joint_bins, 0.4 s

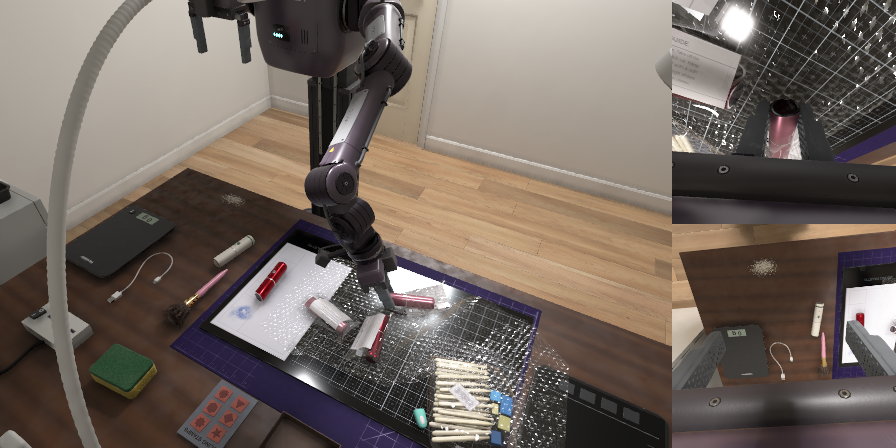R joints 162 -5 -136 92 -27 69 -161, 442 40 417, 0 0 -100, 0 100 0, 110. L joints 85 30 -131 35 -70 11 -144, 567 515 35, -12 38 -92, -91 -41 -6, 25. Torso joints 698. Camera 1142 709 716, -68 -38 -63, -50 87 1

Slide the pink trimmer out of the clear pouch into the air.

128 128 128 128 128 128 128 255 121 117 122 115 126 130 126 0 128
